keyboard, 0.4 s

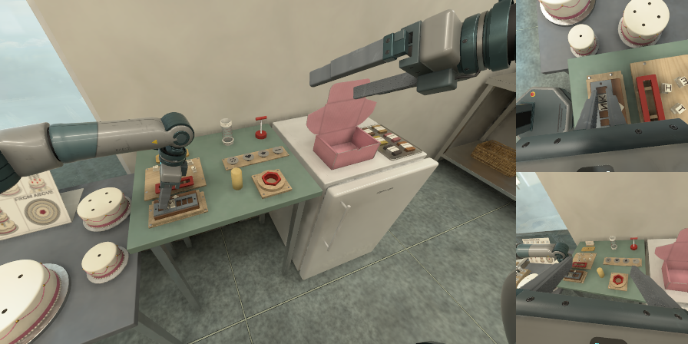R 154 140 393, -59 50 63, 81 36 47, 128. L -299 509 419, -37 92 -13, -34 0 94, 18. Base. Camera 572, 0 67 74, 100 0 0

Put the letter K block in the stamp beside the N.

L> a1 f3 x4
